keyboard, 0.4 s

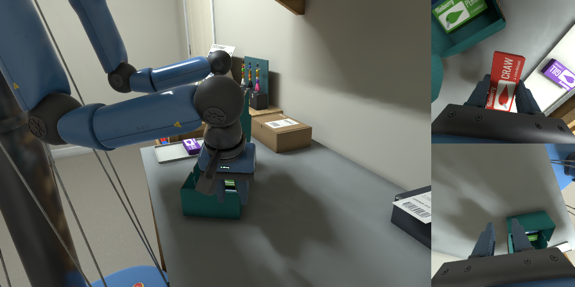R 14 315 501, 7 94 34, -98 0 21, 34. L 5 333 919, 0 100 0, -66 0 76, 49. Base. Camera 449, -2 38 93, 100 6 0

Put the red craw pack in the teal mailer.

L> a11 s102 e27 x2
